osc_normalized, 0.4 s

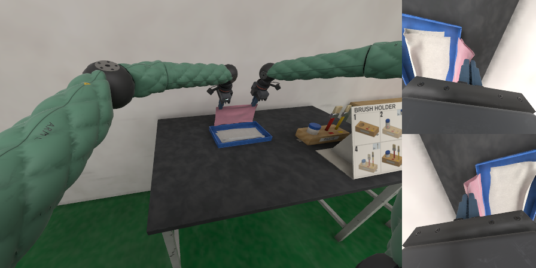R 887 -565 161, 37 -3 -93, -93 7 -37, 2. L 901 -356 162, 37 -3 -93, 92 -7 37, 2. Base. Camera 150 -32 506, 81 -22 -55, -27 -96 0

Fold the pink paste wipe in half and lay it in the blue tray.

[-0.063, 0.012, -0.095, 0.000, 0.000, 0.000, 0.93, -0.060, 0.013, -0.093, 0.000, 0.000, 0.000, 0.92, 0.000, 0.000, 0.000]
